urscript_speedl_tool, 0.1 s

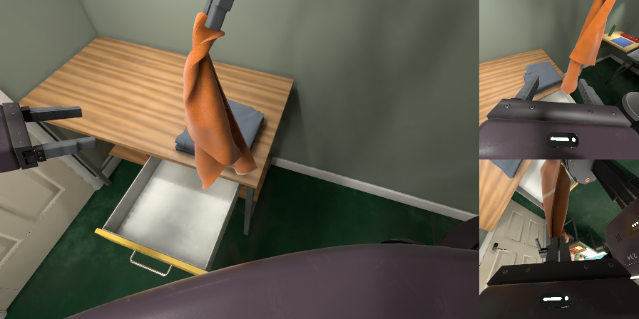R -36 164 330, -44 85 -28, 52 -2 -86, 3. L -288 329 280, 74 40 54, 59 0 -81, 80. Base. Head -14 57. Camera 1575, 0 84 54, 100 0 0

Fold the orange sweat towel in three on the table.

speedl(in_tool([-0.004, 0.000, 0.002, 0.00, 0.00, 0.00]), a=5) # right
rq_move(249) # right
speedl(in_tool([-0.001, 0.003, -0.005, 0.00, 0.00, 0.00]), a=5) # left
rq_move(70) # left
set_base([-0.031, 0.240, -0.34])
set_head([0.00, 0.00])
